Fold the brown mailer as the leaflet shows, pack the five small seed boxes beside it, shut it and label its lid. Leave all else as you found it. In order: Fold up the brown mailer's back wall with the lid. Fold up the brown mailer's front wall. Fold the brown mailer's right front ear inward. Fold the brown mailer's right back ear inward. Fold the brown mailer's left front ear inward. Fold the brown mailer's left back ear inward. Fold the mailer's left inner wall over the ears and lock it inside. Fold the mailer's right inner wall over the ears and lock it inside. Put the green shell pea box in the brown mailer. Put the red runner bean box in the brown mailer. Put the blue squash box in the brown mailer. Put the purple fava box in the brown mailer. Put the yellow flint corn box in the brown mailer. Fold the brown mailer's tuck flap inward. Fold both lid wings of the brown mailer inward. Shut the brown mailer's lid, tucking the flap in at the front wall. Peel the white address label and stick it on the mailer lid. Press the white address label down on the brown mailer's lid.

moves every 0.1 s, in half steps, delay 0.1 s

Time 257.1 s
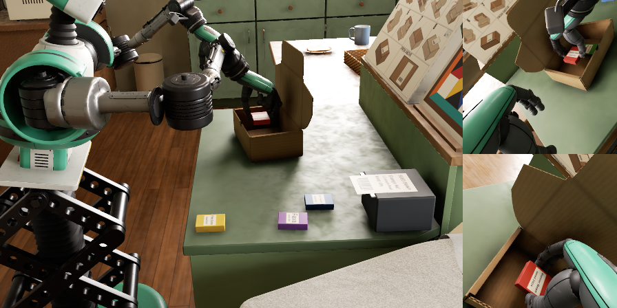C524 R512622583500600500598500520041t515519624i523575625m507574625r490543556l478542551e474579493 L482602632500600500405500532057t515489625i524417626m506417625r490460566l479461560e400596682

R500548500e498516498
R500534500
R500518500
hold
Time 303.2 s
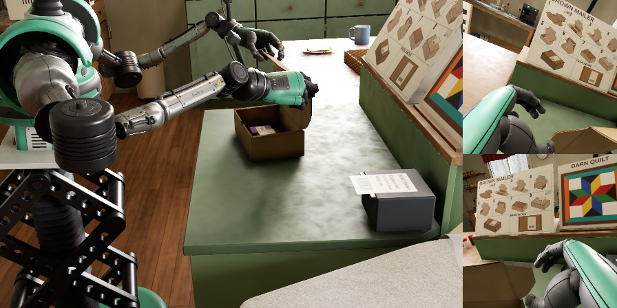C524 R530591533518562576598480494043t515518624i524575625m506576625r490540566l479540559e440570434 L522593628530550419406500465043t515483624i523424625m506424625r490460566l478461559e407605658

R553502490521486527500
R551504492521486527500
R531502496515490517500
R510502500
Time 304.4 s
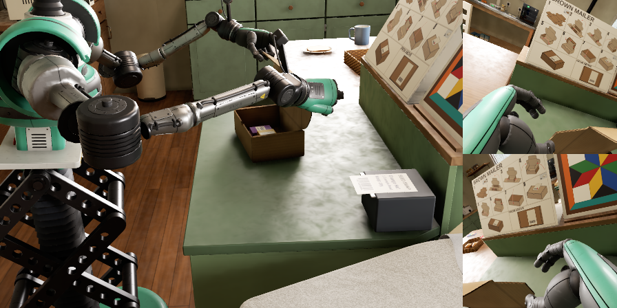C524 R540591532497550586600500504044t515518624i524576625m506576625r490540566l479540559e448571440 L522593628530550419406501465043t515483624i523424625m506424625r490460566l478461559e407605658

R492538558t501508499i500496499m500497499r500501498l500500498 L510534449t500492499i500504499m500503499r500500498l501500499
R495532552500498500500t500504500i500496500m500496500r500501500l500499500 L510528453500498500500t500497500i500504500m500504500r499500500l501500501
R495526544t500502500i500496500r500500501 L510522461t500497500i500504500r500500501
R497520534m500497501l500500501 L508518469i500500501m500501500r500500501l500500501
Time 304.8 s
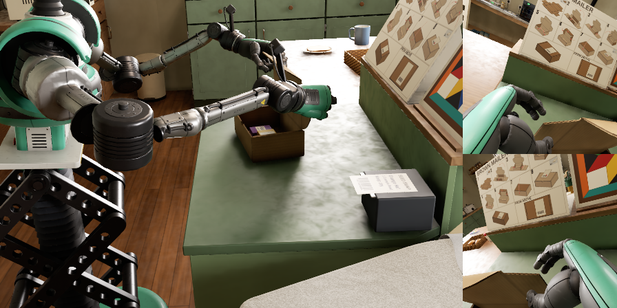C524 R539598544495550587600500506034t515524624i524572625m506572625r490541565l479539559e452574444 L524599618531550419407500464034t515477624i523428625m506428625r490460566l479461559e408608655

R498510520t500503500i500499500m500499500r500499500 L506510483t500501500i500501500m500501500
Rt500500501m500499500 Lt500499500
Rt500503500i500498500m500498500r500500499 Lt500494499i500504499m500503499r500500498l500500498
Rt500501500r500501500 Lt500497500i500503500m500503500r500500499l501500500
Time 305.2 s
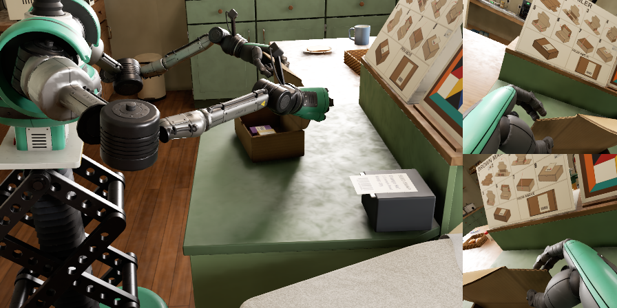C524 R538600547495550587600500506031t515524625i523570625m506571625r490540566l478539559e454576446 L525601615531550419407500464032t515477624i523430625m506430625r490460566l479461560e409610653

Rt500505500i500496500m500496500 Lt500498501i500503501m500504501r500500501l500500501
Ri500496500m500495500 Lt500499501i500503501m500503501r500500501l500500501
Rt500505500i500496500 Lt500497500i500505500m500504500
Rt500505500i500496500m500495500 Lt500496500i500507500m500505500
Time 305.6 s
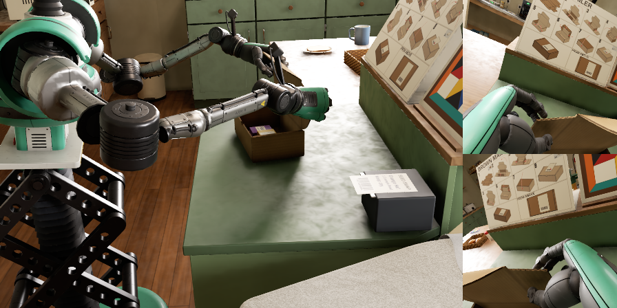C524 R538600547495550587600500506021t515529625i523565625m506565625r490541566l478539559e454576446 L525601615531550419407500464024t515473624i523434626m506434625r490460566l479461560e409609653

Rt500505500i500496500m500495500 Lt500496500i500506500m500505500
Rt499504500i500496500m500495500 Lt500497500i500506500m500505500
Rt499505500i500495500m500495500 Lt500496500i500506500m500505500
Rt500505500i500495500m500495500 Lt499496500i500506500m500505500
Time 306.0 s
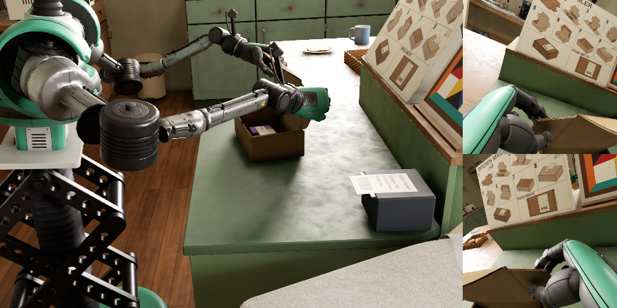C524 R538600547495550587600500506010t515535625i524560625m506560625r490541566l478539559e454576446 L525601615531550419407500464012t516469624i524442626m506440625r490460566l479461560e409609653

Rt500505500i500495500m500495500 Lt499496500i500507499m500505500
Rt500505500i500495500m500495500 Lt500496500m500505500
Rt500500499i500495500m501500500 Lt500496500m500505500
Rt500504499i500499500m500498499 Li500501500
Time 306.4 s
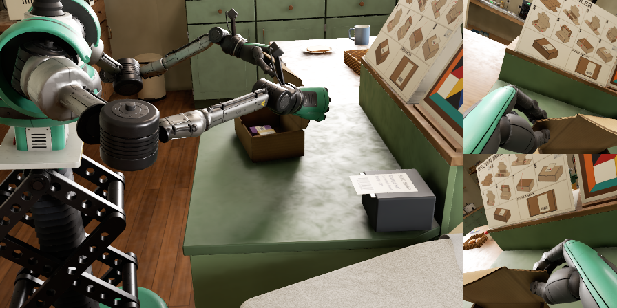C524 R538600547495550587600500506001t515539625i524554626m506555626r490541566l478539559e454576446 L525601615531550419407500464001t515464624i524449625m506447626r490460566l479461560e409609653

Rt501509497i499498499m500496498r500500499l501500499 Lt501496498i499502499m500502498r500500499l500500499
Rt501514496i499497498m499494497r500500497l501500497 Lt501491497i498505498m499504497r500500497l501500498
Rt502515495i499495498m499493497 Lt501487495i498506497m499505496l501500497
Rr500500497l501500497 Lt501488496r500500497
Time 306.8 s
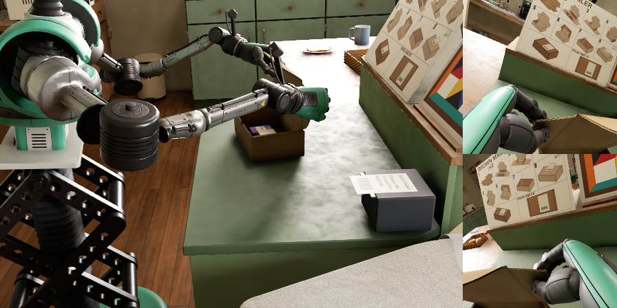C524 R538600547495550587600500506000t515541624i523554625m506555626r490541564l479539557e454576446 L525601615531550419407500464000t515463624i523449625m506448625r490460564l479461558e409609653

Rm500492496r500500497 Li499506498r500500497l501499497
Rt501513495r500500497l500500498 Lr500500497
Rr500500497l500500498 Lr500500497l500500498
Lm500505498r500500497l500500498
Rr500501497l500501498
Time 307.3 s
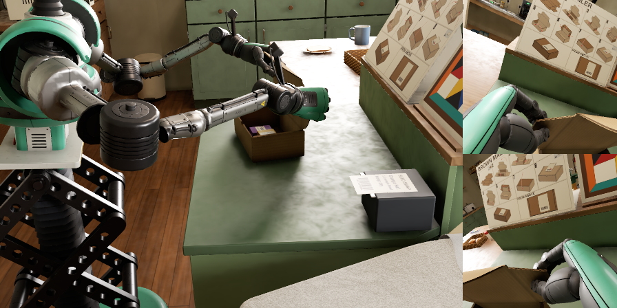C524 R538600547495550587600500506000t515541624i524554625m507555625r490540560l479539554e454576446 L525601615531550419407500464000t515462624i524449625m506448625r490460560l479460555e409610653

Lr500499498l500499498
hold
Rr499501499l500501499
R500498498 Lr499499499l500499499
hold
Rr500501499l500501499
Lr500499499
R494500499500506500500 L495500497500494500500
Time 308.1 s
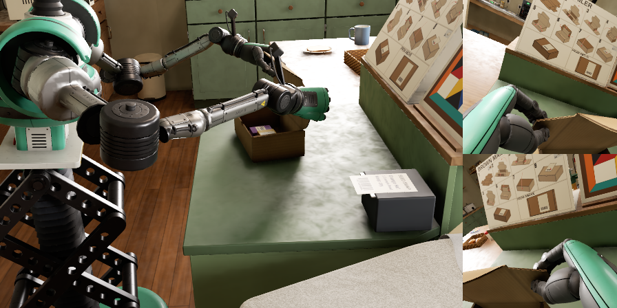C524 R539600547495550587600500506000t515541624i524554625m507555625r490542557l478542551e454576446 L525601615531550419407500464000t515462624i524449625m506448625r490459557l478459551e409610653

R486500499500516502500 L489500496500482500500
R475500501500524502500 L481500492500474500500
R471502504500528502500 L478500489500468500500
R470502506500532500500 L477500485500466500500
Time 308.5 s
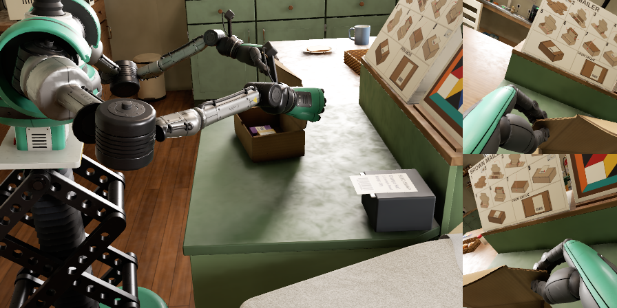C524 R537600547504550586600501495000t515541624i524554625m507555625r490543556l478542551e452575444 L524601614539550423411500454000t515462624i524450625m506447625r490458556l478459551e405611653

R472502508500534500500 L479500481498466500500
R473502513500534500500 L480500478498468500500
R474502517502532500500t502512496 L482498476498468500500
R475502521502530500500 L485498472498470500500t503490497m499508497r500499499
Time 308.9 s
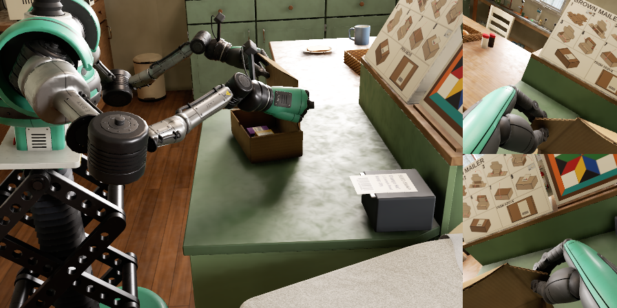C524 R532600547525550583596500471000t515541624i524554625m507555625r490543556l478542551e449581443 L520602613557550435425500434000t514461623i524450625m506446625r490458556l478459551e400618648

R475502523500528500500i498493497 L488500469500472500500
R476502526500528502500 L490502467500472500500t504491497i498507497m499509496e510522453
R477502530500526502500i499493497m499494498 L492502468498472500500
R477504534502524502500 L495500464498472500500
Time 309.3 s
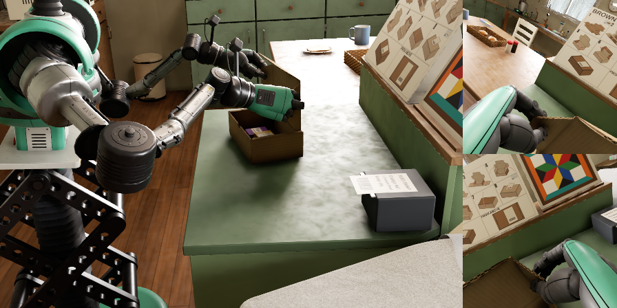C524 R529600548544550575586499449000t516541625i524556626m507554625r490543556l478542551e452587448 L517602610570550449441500419000t513460623i524448626m506445626r490457556l478459551e401623639

R479504534502524500500 L497500465498474500500
R483504531500522500500 L499500467500478500500m500503498
R485504536500518502500 L503502466500482500500
R486504536500514502500 L503502466498486500500
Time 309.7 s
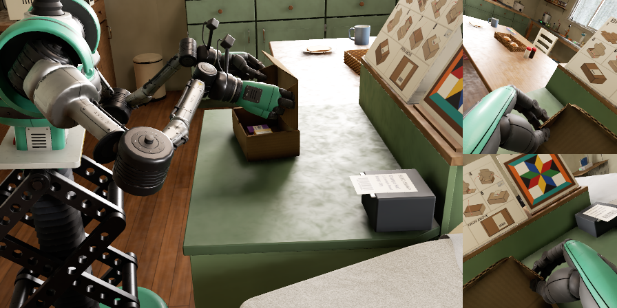C524 R527600552558549565574499433000t517541624i524557626m507555625r490543556l478542551e456593458 L516602605579550464459500409001t516463624i525445626m505448625r490457556l478459551e404627628

R481510531500506502500t499513495 L495506466498492500500t499490497i497513495m500506497
R473518523 L484514470
R466524516 L479520473
R467528514 L479522475t499488496i496516495m500509496
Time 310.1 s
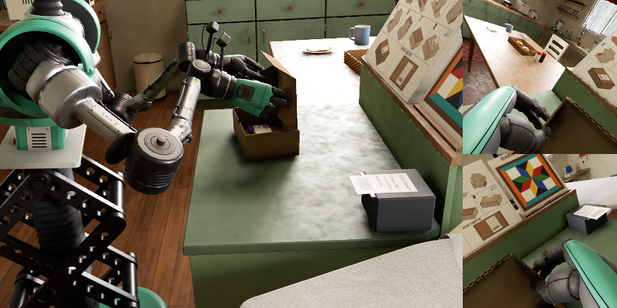C524 R524601554565549558567499426001t517542624i525560626m507558627r490543556l478542551e458597464 L515603603583549473469500405005t518463624i526440628m506444626r490457556l478459551e404628623

R471534512e493506494 L481526476e476506507
R473536513 L484530478e476504509
R477538512501492506500 L488532481499510504500
R480538510501490504500 L491532482498512502500
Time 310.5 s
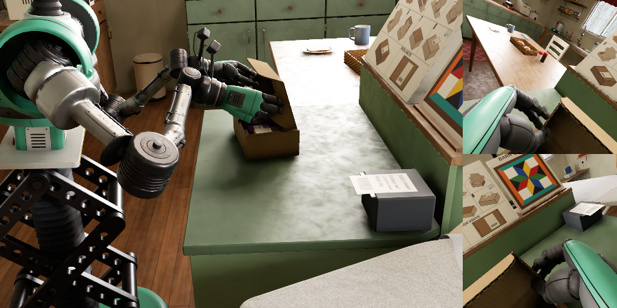C524 R519604554566547559567498426003t516543624i526562627m507560628r490543556l478542551e457598462 L510606601583548473469501405007t516463624i527438628m507444627r490457556l478459551e398630624

R482538509501490504500 L493532482
R486536509503490505500 L495530485496510499500
R488538508504488503500 L497532485496512499500
R487544505504486501500 L497536487496514497500
